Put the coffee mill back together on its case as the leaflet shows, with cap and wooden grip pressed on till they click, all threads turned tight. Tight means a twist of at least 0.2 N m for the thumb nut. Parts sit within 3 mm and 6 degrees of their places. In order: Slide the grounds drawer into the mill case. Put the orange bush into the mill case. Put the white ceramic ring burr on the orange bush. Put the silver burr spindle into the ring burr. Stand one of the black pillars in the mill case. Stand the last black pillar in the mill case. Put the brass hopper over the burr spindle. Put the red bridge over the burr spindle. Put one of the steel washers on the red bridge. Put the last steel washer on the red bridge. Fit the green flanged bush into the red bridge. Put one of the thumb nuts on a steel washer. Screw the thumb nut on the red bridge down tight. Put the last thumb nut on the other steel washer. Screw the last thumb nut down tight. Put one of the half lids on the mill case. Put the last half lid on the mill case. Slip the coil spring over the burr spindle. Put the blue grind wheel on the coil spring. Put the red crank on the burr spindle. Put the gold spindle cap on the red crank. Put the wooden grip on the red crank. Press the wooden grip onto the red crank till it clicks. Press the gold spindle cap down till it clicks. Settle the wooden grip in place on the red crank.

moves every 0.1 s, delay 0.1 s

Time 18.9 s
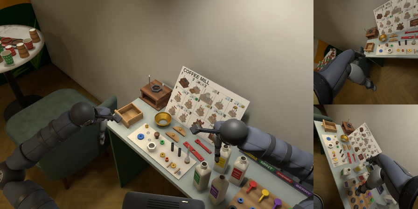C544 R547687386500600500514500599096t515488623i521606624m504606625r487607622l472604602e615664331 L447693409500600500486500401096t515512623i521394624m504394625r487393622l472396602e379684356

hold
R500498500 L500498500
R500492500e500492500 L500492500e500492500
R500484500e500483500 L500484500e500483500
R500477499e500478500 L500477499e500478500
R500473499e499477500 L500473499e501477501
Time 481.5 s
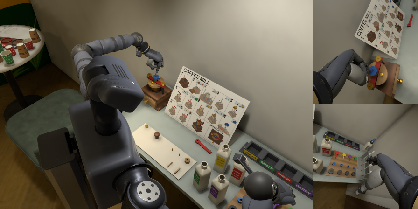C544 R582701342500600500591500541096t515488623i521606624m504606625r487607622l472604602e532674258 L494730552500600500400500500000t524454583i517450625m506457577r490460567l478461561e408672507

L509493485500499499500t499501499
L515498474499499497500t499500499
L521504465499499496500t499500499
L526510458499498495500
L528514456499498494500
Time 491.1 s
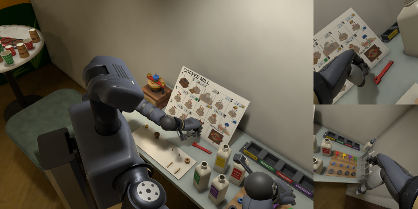C544 R582701342500600500591500541096t515488623i521606624m504606625r487607622l472604602e532674258 L548770465534594507416533457000t521456580i518452625m506456575r490460566l478461559e445721498

Lt500500502i499497501
Lt499502518i497483504
Lt497519538i497462504
Lt495542540i498451499l501500500
Lt495552524i500458495
Lt498537507
Lt499518499
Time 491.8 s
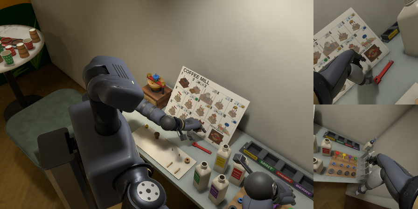C544 R582701342500600500591500541096t515488623i521606624m504606625r487607622l472604602e532674258 L548770465534594507416533457047t516493625i515406627m506456575r490460566l478461559e445721498

Lt500507498i500494498
hold
hold
hold
hold
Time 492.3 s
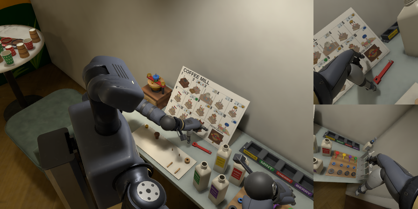C544 R582701342500600500591500541096t515488623i521606624m504606625r487607622l472604602e532674258 L548770465534594507416533457071t515512623i515397624m506456575r490460566l478461559e445721498

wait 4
L499497500t500488502i500506501
L499494499499498501500t500484501i500512501
L500493499499496503500t500484497i500511500
L500494499499494504500t500488491
L499495498499493505500t501487483i500508489
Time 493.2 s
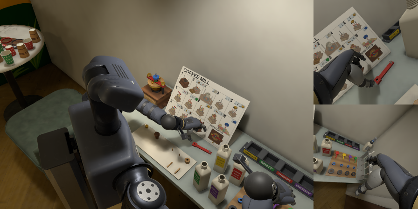C544 R582701342500600500591500541096t515488623i521606624m504606625r487607622l472604602e532674258 L547768464531595507417530453047t515495622i515410626m506456575r490460566l478461559e446721497

L499497497498491507500i501512482
L499498498498488508500t501488491i501510484e519505493
L499500498497487509500t500491497i501509492
L498501497496487509500t500495499i500503498
L498502497496487508500t500497500i501505500
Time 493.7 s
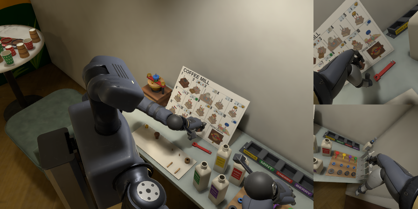C544 R582701342500600500591500541096t515488623i521606624m504606625r487607622l472604602e532674258 L546767463516598507425517436023t517478607i516425608m506456575r490460566l478461559e454724494

L498503498496488507500t500501499i501502499
L499504499497490507500t500494498i501509497m500500497r500500498l501499498
L499504499497492506500t500501500i500502500m500500499r500500499l501500500
L499505499497492505500t500494499i501508498m500500498r500500498l500500499
L499508499497494503500t500502501i499498502m500500502r500500501l500500501
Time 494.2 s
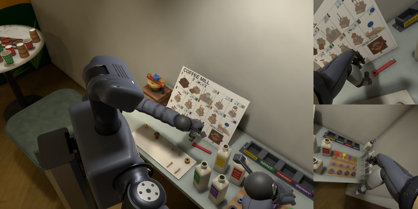C544 R582701342500600500591500541096t515488623i521606624m504606625r487607622l472604602e532674258 L545769462503600502438504422017t517476606i517431607m506456573r490460565l479461559e461727489

L499510499498496502500l500500501
L499510499i499496501
L500509500500499501500
L500508500
L500506500
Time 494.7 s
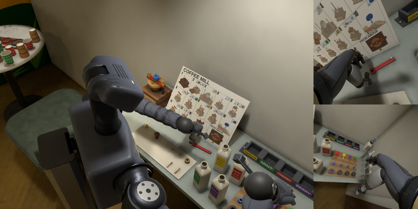C544 R582701342500600500591500541096t515488623i521606624m504606625r487607622l472604602e532674258 L544774462500600500442500418019t517477606i517430607m506456574r490460566l479461559e462730487

hold
L500501500
hold
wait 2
L500503500
L500506500
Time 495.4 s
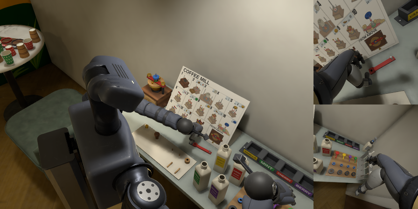C544 R582701342500600500591500541096t515488623i521606624m504606625r487607622l472604602e532674258 L544775461500600500442500419019t517477606i517430607m506456575r490460566l479461560e462730486

L499512499e499501500
L499517499
L500519500
L500519499
L500516500500500499500
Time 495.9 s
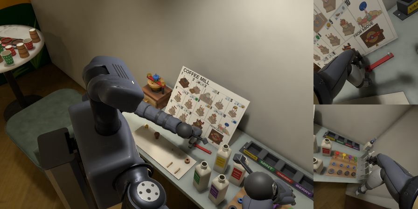C544 R582701342500600500591500541096t515488623i521606624m504606625r487607622l472604602e532674258 L544783461500600500442500419019t517477606i517430607m506456575r490460566l479461560e461731485

L500512500
L500507500
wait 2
Lt501496500i501504501
L500501500t501495500
Li501504500
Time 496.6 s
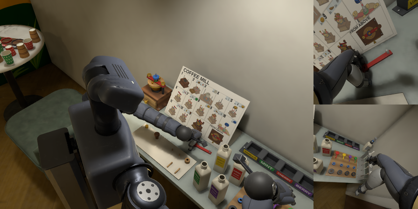C544 R582701342500600500591500541096t515488623i521606624m504606625r487607622l472604602e532674258 L544787461501600500442500419018t517476606i517430607m506456575r490460566l479461560e460733484

Li500505500
Lt500498500i500505500
hold
Li500499500
Lt500496498i501504498m500500499r500500499l500500499
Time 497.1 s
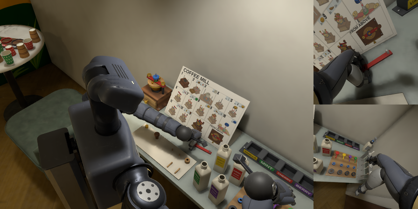C544 R582701342500600500591500541096t515488623i521606624m504606625r487607622l472604602e532674258 L544787461501600500442500419010t517472606i518437607m506456574r490460566l479461560e460733484

Lt501491496i502510496m500500497r500500497l501500497
Lt501487494i502514493
Lm500500497r500500497l501499497
Lt502485494i503515493m500500497r500500497l501500497
Lm500500497l500500498
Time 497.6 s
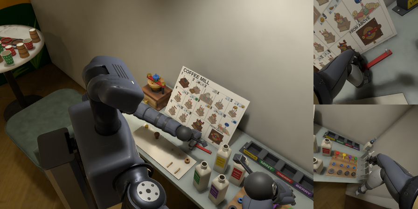C544 R582701342500600500591500541096t515488623i521606624m504606625r487607622l472604602e532674258 L544787461501600500442500419008t518470606i518437607m506456571r490460563l479460556e460733484

Lm500500497r500500497l500500498
Lt501485493m500500497r500500497l500500498
hold
L500499499i501515492m500500497r500499498l500499498
L500495500
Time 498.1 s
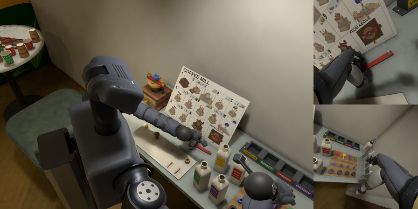C544 R582701342500600500591500541096t515488623i521606624m504606625r487607622l472604602e532674258 L544787461500600500442500418008t518470607i520438608m506456566r490460559l479461553e460733484

L499489502m500500497r500499498
L497483506
L492478515500501500500m500499498r499499499l500499499
L487473524499502499500e483481524
L482471532499502499500e476475529
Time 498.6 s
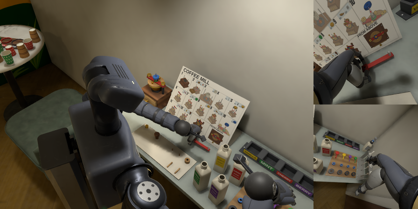C544 R582701342500600500591500541096t515488623i521606624m504606625r487607622l472604602e532674258 L542779465501600500441500419008t518470607i519438608m506456563r490459557l478459551e459731487

L478470538499502499500r500498499
L477470541499502499500
L477472541499502499500
L476473541499502499500
L476474542499502499500
